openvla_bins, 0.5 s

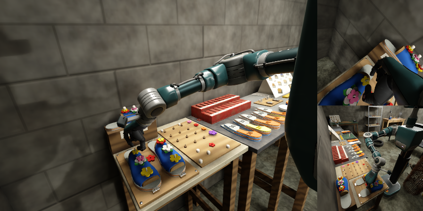R -88 166 562, 10 94 32, -74 -14 66, 15, tips 17 25 107, 18 65 109, 6 45 64, -10 42 58, -22 41 52. Base. Camera 419, -10 -94 -32

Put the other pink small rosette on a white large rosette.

175 100 181 130 140 132 56 128 126 127 127 132 127 128 127 134 128 127 132 128 128 130 128 128 128
